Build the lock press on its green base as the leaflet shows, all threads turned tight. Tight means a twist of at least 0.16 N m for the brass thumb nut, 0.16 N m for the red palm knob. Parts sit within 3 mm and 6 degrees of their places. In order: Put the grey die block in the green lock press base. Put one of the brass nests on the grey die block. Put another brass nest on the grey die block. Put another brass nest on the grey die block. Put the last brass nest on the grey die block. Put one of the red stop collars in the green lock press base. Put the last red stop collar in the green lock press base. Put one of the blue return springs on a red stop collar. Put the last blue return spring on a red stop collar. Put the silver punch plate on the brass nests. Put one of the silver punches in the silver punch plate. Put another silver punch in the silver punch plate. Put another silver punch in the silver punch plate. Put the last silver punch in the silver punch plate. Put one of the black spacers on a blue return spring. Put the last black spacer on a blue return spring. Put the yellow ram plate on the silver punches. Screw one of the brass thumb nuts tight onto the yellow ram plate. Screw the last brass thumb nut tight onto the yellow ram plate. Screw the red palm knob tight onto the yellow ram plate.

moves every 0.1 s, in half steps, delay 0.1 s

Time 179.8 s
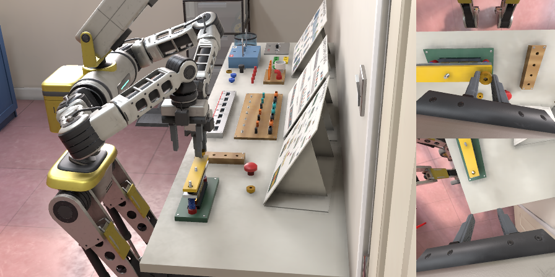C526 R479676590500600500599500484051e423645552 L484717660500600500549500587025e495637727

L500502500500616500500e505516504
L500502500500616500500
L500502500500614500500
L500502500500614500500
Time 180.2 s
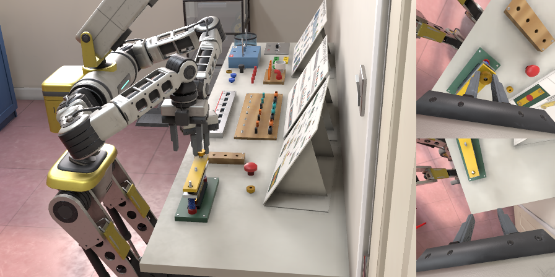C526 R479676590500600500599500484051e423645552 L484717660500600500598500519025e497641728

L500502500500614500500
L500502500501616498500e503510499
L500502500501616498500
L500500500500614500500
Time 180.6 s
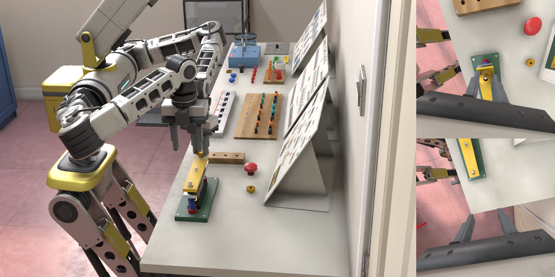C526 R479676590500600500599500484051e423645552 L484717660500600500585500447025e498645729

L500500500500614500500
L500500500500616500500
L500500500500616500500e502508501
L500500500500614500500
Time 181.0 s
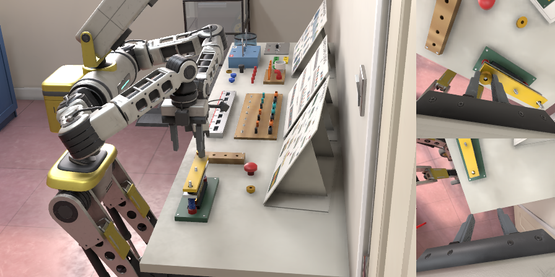C526 R479676590500600500599500484051e423645552 L484717660500600500503500400025e498648730

L500500500500614500500
L500500500500614500500
L500500500500614500500
L500500500500598500512
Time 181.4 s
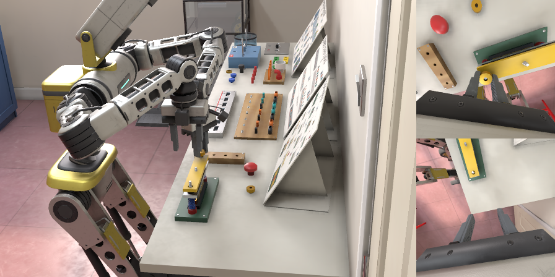C526 R479676590500600500599500484051e423645552 L484717660500600500427500432025e499650730

L500500500500518500500e499494502
L500500500500430500500
L500500500500390500500
L500500500500382500500
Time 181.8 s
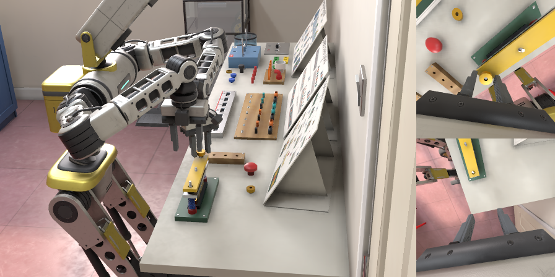C526 R479677590500600500599500484051e423645552 L485717660500600500412500453037e499650730

L500500500500380500500
L500500500500380500500e497484497
L500500500500380500500
L500500500500382500500
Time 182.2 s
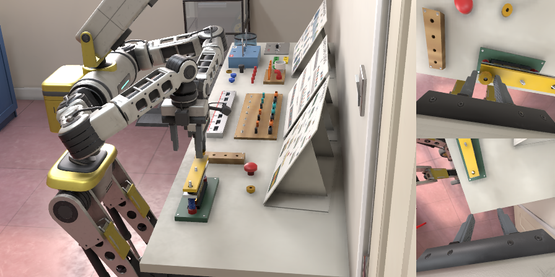C526 R479676590500600500599500484051e423645552 L485717660500600500492500400037e498648729

L500500500500382500500
L500500500500380500500e496484498
L500500500500380500500
L500500500500382500500
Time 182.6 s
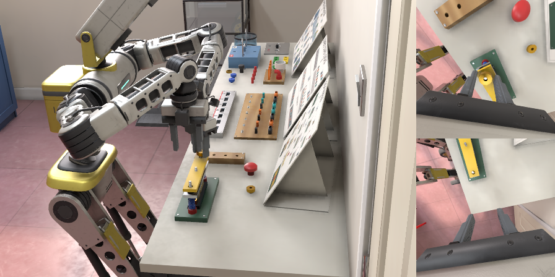C526 R479676590500600500599500484051e423645552 L485717660500600500573500431037e498645729

L500500500500382500500
L500500500500380500500e495480496
L500500500500380500500
L500500500500382500500
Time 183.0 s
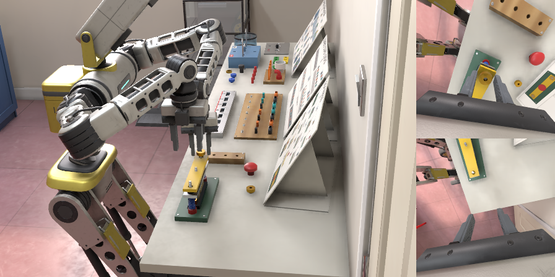C526 R479676590500600500599500484051e423645552 L484717660500600500599500514037e497642728

L500500500500382500500
L500500500500380500500e491476494
L500500500500380500500
L500498500500382500500
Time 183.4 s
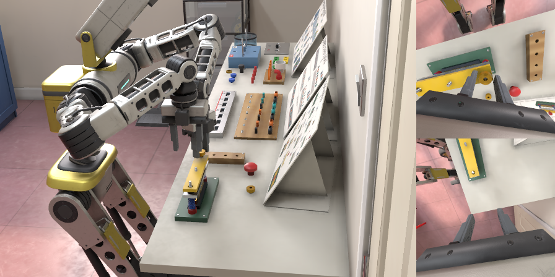C526 R479677590500600500599500484051e423645552 L485717660500600500551500586037e495637727

L500498500500382500500
L500500500500382500500
L500500500500382500500e487472488
L500500500500388500500
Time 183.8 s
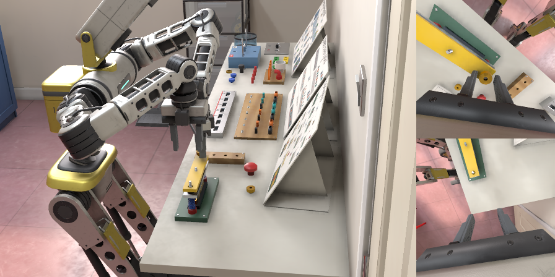C526 R479676590500600500599500484051e423645552 L485717660500600500465500594037e494633726

L500500500500430500500
L500500500500476500500
hold
hold
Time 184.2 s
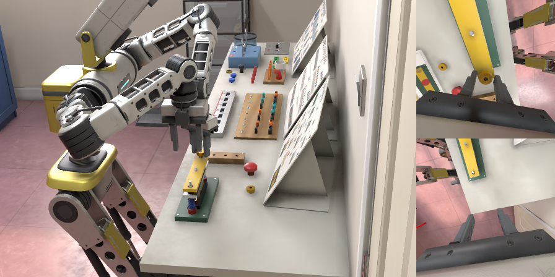C526 R479676590500600500599500484051e423645552 L485717660500600500422500563037e492629724

L498500499500550500463
L500500500500598500500
L500502500500616500500
L500502500500618500500
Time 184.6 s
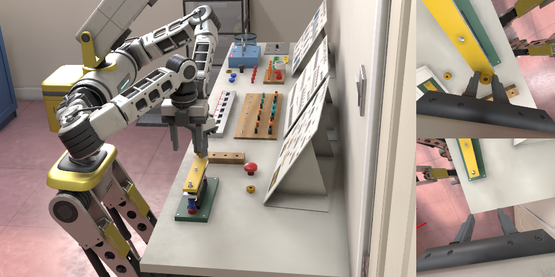C526 R479676590500600500599500484051e423645552 L484717660500600500449500586027e493631725

L500502500500618500500
L500502500500618500500
L500502500500620500500e507518505
L500502500500620500500
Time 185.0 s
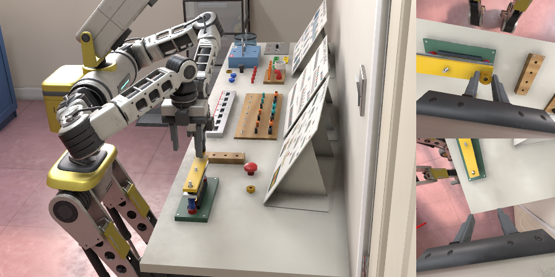C526 R479676590500600500599500484051e423645552 L484717660500600500535500594027e495637727

L500502500501618498500
L500502500501618498500
L500502500500618500500
L500502500500618500500
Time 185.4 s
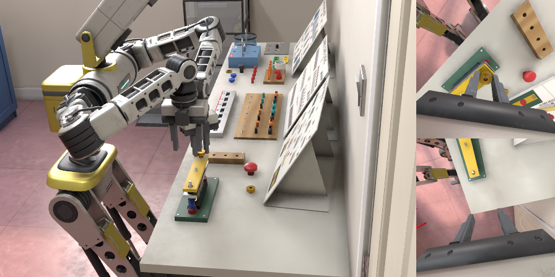C526 R479676590500600500599500484051e423645552 L484717660500600500595500532027e497641728

L500502500500618500500e503512503
L500502500500618500500
L500502500500618500500
L500502500500618500500
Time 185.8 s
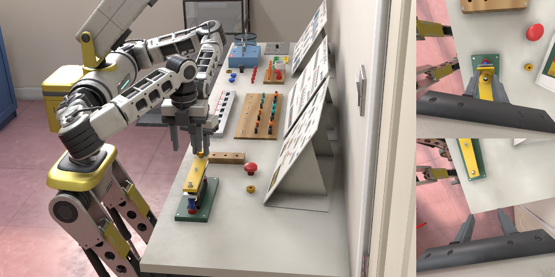C526 R479676590500600500599500484051e423645552 L484717660500600500585500447027e498644729

L500502500500618500500
L500502500500620500500e502508501
L500502500500620500500
L500502500500618500500
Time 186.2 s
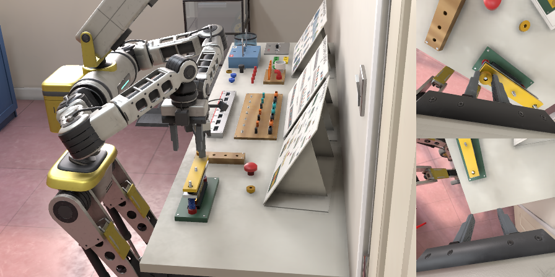C526 R479676590500600500599500484051e423645552 L484717660500600500511500401027e498647729

L500502500500618500500
L500502500500618500500
L500502500500618500500
L500502500500602500510e501504503
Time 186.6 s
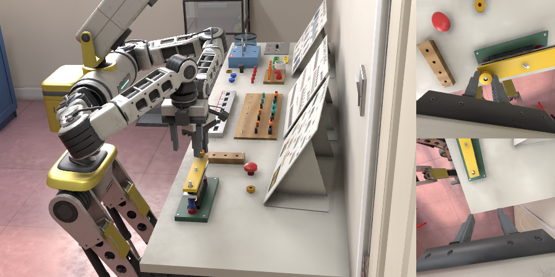C526 R479676590500600500599500484051e423645552 L484717660500600500430500429027e499650730

L500502500500520500500
L500500500500430500500
L500498500498388499500
L500500500498382499500e497484501
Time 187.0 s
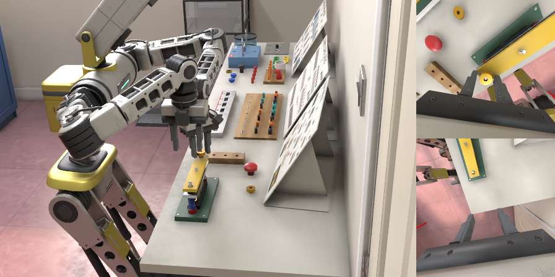C526 R479676590500600500599500484051e423645552 L484718660500600500419500441037e499650730

L500500500500382500500
L500500500500380500500
L500500500500380500500
L500500500499382502500
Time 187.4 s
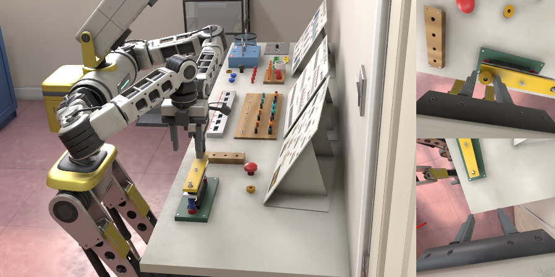C526 R479676590500600500599500484051e423645552 L484717660500600500484500401037e498648730

L500500500499382502500e496484498
L500500500500380500500
L500498500500380500500
L500500500500382500500
